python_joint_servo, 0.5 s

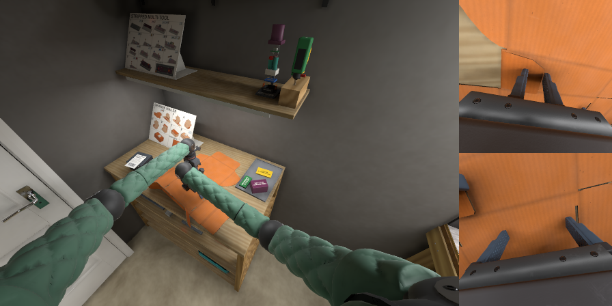R joints 32 1 -46 76 14 -98 93, 778 90 16, 11 -13 -99, -76 -65 0, 110. L joints 55 15 -65 54 61 -82 -16, 924 86 24, -9 -8 -99, -75 -64 12, 29. Torso joints 945. Base. Camera 146 -12 852, 74 -12 -66, -16 -99 0
right.servo_j([0.566, 0.018, -0.811, 1.321, 0.236, -1.714, 1.615])
right.gripper.move(0.110)
left.servo_j([0.953, 0.261, -1.131, 0.936, 1.060, -1.437, -0.288])
left.gripper.move(0.029)
torso.move(0.945)
base.move(0.000, 0.000, 0.000)

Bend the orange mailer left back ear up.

right.servo_j([0.561, 0.018, -0.815, 1.305, 0.233, -1.694, 1.614])
left.servo_j([0.976, 0.264, -1.129, 0.949, 1.046, -1.456, -0.276])
left.gripper.move(0.042)
torso.move(0.944)
